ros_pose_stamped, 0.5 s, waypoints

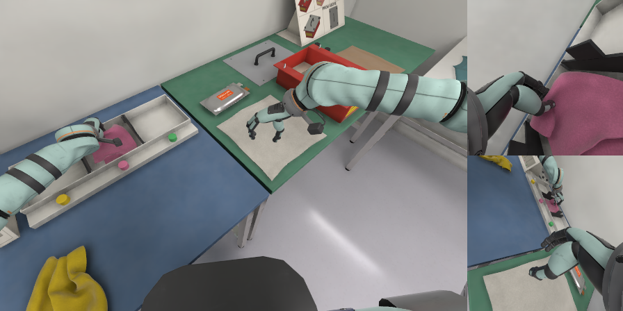R 462 -133 152, 0 1 -100, 34 94 0, 46, tips 13 10 105, 20 68 105, 5 68 106. L 611 383 43, 28 20 -94, -91 -25 -32, 0, tips 15 -33 103, 20 -47 105, 5 -44 105. Base. Camera 114 -8 577, 57 -7 -82, -11 -99 1
right_pose: {position: {x: 0.4622, y: -0.1327, z: 0.1519}, orientation: {x: -0.175, y: -0.985, z: -0.002, w: 0.003}}
right_gripper: {position: 0.0456}
right_thumb: {thumb_x: 0.0128, thumb_y: 0.0101, thumb_z: 0.1046}
right_index: {index_x: 0.0198, index_y: 0.0684, index_z: 0.1051}
right_middle: {middle_x: 0.0053, middle_y: 0.0682, middle_z: 0.1057}
left_pose: {position: {x: 0.6107, y: 0.3833, z: 0.0425}, orientation: {x: -0.789, y: 0.589, z: -0.052, w: 0.165}}
left_gripper: {position: 0.0000}
left_thumb: {thumb_x: 0.0150, thumb_y: -0.0328, thumb_z: 0.1033}
left_index: {index_x: 0.0200, index_y: -0.0465, index_z: 0.1054}
left_middle: {middle_x: 0.0048, middle_y: -0.0442, middle_z: 0.1048}
base: {forward: 0.0000, left: 0.0000, turn_left: 0.000}

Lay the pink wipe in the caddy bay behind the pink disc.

right_pose: {position: {x: 0.4620, y: -0.1334, z: 0.1522}, orientation: {x: -0.176, y: -0.984, z: -0.002, w: 0.002}}
right_gripper: {position: 0.0458}
right_thumb: {thumb_x: 0.0129, thumb_y: 0.0101, thumb_z: 0.1045}
right_index: {index_x: 0.0198, index_y: 0.0680, index_z: 0.1051}
right_middle: {middle_x: 0.0053, middle_y: 0.0681, middle_z: 0.1056}
left_pose: {position: {x: 0.6171, y: 0.3866, z: 0.0325}, orientation: {x: -0.790, y: 0.589, z: -0.054, w: 0.165}}
left_thumb: {thumb_x: 0.0144, thumb_y: -0.0417, thumb_z: 0.0995}
left_index: {index_x: 0.0186, index_y: -0.0402, index_z: 0.1028}
left_middle: {middle_x: 0.0046, middle_y: -0.0405, middle_z: 0.1021}
base: {forward: 0.0009, left: -0.0007, turn_left: 0.000}
